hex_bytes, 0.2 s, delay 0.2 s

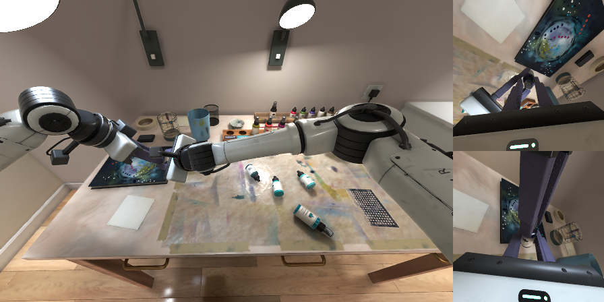R -227 381 375, -67 55 49, 18 -52 83, 32. L -232 339 351, 22 85 47, -75 -15 64, 31. Base. Head -2 42. Camera 458, 0 67 74, 100 0 0

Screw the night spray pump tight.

800800800800800800CE280D80F73A7EE7EB805AF2800800800800800
